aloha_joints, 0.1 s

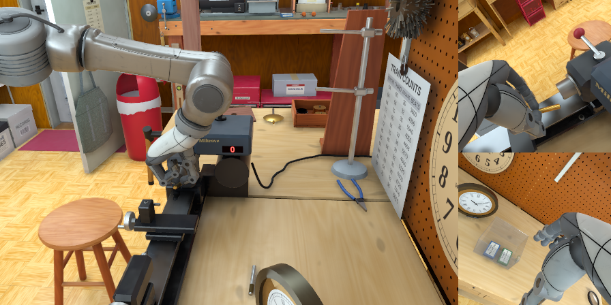R joints 116 37 -65 100 -95 99 -92, 483 68 1163, 0 0 -100, 100 0 0, 104, tips 9 -10 133, 25 112 135, 7 113 135, -11 113 131. L joints 85 83 -100 62 -76 106 -3, 525 617 927, 14 14 -98, 99 5 15, 0, tips 18 -43 122, 20 -59 123, 7 -48 68, -11 -47 60. Torso joints 626. Camera 739 -9 1328, -16 88 -45, 99 16 -3
[1.482, 1.447, -1.748, 1.074, -1.334, 1.847, -0.046, 0.00, 0.018, -0.043, 0.122, 0.020, -0.059, 0.123, 0.007, -0.048, 0.068, -0.011, -0.047, 0.060, 2.033, 0.653, -1.140, 1.753, -1.653, 1.722, -1.610, 1.00, 0.009, -0.010, 0.133, 0.025, 0.112, 0.135, 0.007, 0.113, 0.135, -0.011, 0.113, 0.131, 0.626]

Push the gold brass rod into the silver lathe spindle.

[1.486, 1.461, -1.790, 1.075, -1.284, 1.859, 0.002, 0.00, 0.019, -0.053, 0.117, 0.021, -0.050, 0.118, 0.007, -0.048, 0.068, -0.011, -0.047, 0.061, 2.033, 0.654, -1.140, 1.752, -1.652, 1.722, -1.611, 1.00, 0.009, -0.010, 0.133, 0.025, 0.112, 0.135, 0.007, 0.113, 0.135, -0.011, 0.113, 0.131, 0.626]
